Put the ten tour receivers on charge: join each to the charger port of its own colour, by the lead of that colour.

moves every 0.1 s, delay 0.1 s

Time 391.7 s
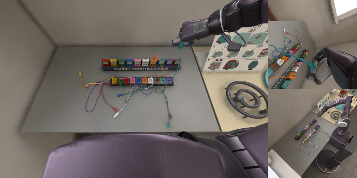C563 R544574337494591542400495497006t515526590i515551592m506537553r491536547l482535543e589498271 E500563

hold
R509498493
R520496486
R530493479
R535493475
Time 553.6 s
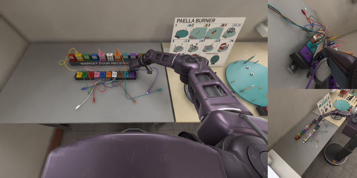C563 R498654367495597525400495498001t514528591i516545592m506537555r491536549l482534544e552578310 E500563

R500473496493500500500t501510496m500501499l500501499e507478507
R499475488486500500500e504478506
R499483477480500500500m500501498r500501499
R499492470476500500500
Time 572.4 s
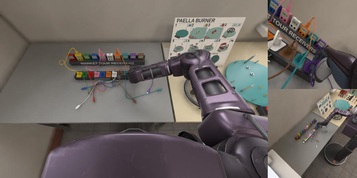C563 R495649356495599515507485599000t513535588i515551594m506538552r492536547l482535543e552573312 E500563

hold
hold
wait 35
R499505498t507525478i510466466
Rt507526477i510466464
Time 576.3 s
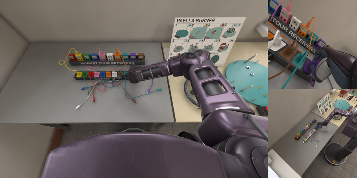C563 R495649356495599515507485599000t513535588i515551594m506538552r492536547l482535543e552573312 E500563

R499506497
R499507498
R499508498
hold
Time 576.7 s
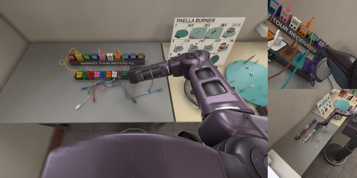C563 R495649356495599515507485599000t513536588i515553594m506539553r492536547l482535543e552574312 E500563

R498509499
hold
hold
hold
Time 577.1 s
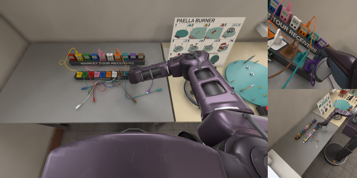C563 R495650356495599515507485599000t513536588i515553594m506539553r492536547l482535543e552574312 E500563

R499507499
R499508499
R499509499
R499509499
R499510499
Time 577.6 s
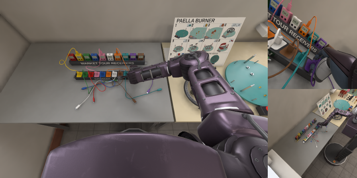C563 R495650356495599516507485599000t513536588i515553594m506539552r492536547l482535543e552575312 E500563

hold
hold
R499507499t506522481i509466469
R499504499t505519485i508468474
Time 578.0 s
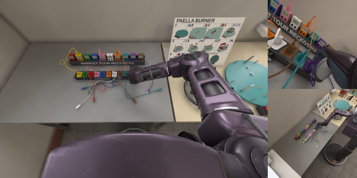C563 R495650356495599516507484599000t513536588i515553594m506539552r492536547l482535543e552575312 E500563

R499502499t505516488i507469478
R499499499t504515489i506470479
R499497499t504514490i506472481
R499496499t504514490i506473481e499495502
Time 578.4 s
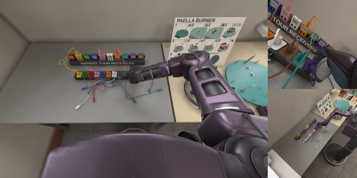C563 R495649356495599515507486599000t514534589i515551594m506538552r492536547l482535543e552574311 E500563

Rt503514490i505474481
Ri505475482
Rt503515490i505476482
hold
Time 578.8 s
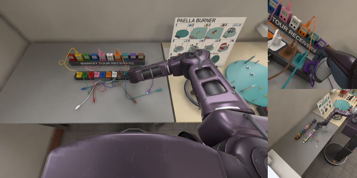C563 R495649356495599515507486599000t514533590i515549595m506538552r492536547l482535543e552573311 E500563

hold
R498499496t503513492i504479485m500499501r500500501
R498500496t502504496i502490491m500499504r500500502l501499502
R498501497t501493500i500504496m499499507r500498504l501498505
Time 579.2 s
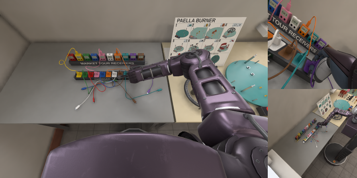C563 R495649356495599515507486599000t514533590i515549595m506538553r492536548l482535543e552573311 E500563

R498500498t500488502i499509497m499501507r500498506l501498506
R498499500t500487502i499509498m500500505r500498505
R498499502t500492501i499507499r500499504l500500503
R498498503t500496499i500502500m500500503r500500502
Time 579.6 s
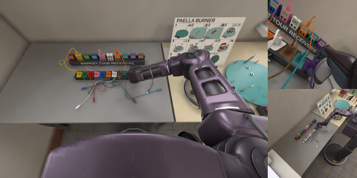C563 R495649356495599515507486599013t514521591i514557591m505537560r492534554l483533549e552573312 E500563

R499497502m500500503
R500493501i500499501m500500503
R502489499t500501500m500499503
R509482498500498499500m500499500
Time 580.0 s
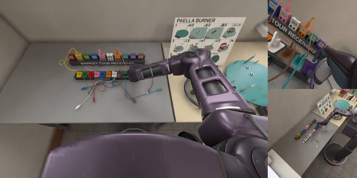C563 R495647357495599515507486599016t514519590i514558592m505537563r492534555l482533550e552572312 E500563

R517476497498494498500m500500499e522476502
R523470495495486496500t500501500e531463501
R525469492492479494500e532456499
R517478493493483495500e524469497
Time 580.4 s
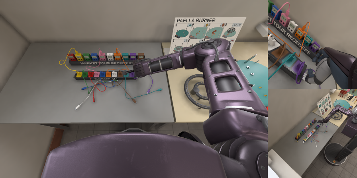C563 R502638356497599510494490599014t514521590i514558592m505537563r492534555l482533550e560563313 E500563

Re511485498
R499498499499498499500
hold
hold
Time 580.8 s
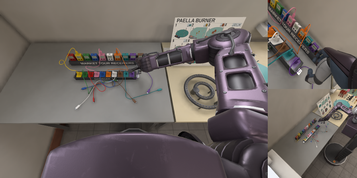C563 R506634354499600505482495598014t514521590i514558592m505537563r492534555l482533550e566556312 E500563

R505490493500495500500
R511482485500489500500
R520484475500480500500
R525492467499472500500
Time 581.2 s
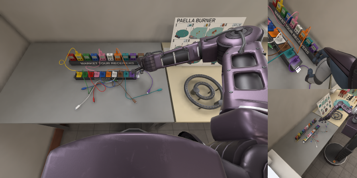C563 R508630351499600505473495596014t514521590i514558592m505537563r492534555l482533550e570553310 E500563

R527498465499467500500e544492473
R526500467500467500500e541496471
R525502468500467500500e535494473
R523501469500468500500
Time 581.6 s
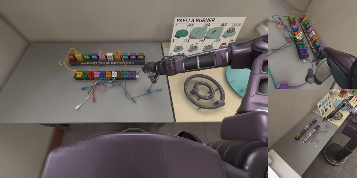C563 R519629338497600504435495576014t514521590i514558592m505537563r492534555l482533550e586549301 E500563

R517501476499476500500e514484487
R512500484499484500500e506489493
R508501489499489500500
R507500490500491499500
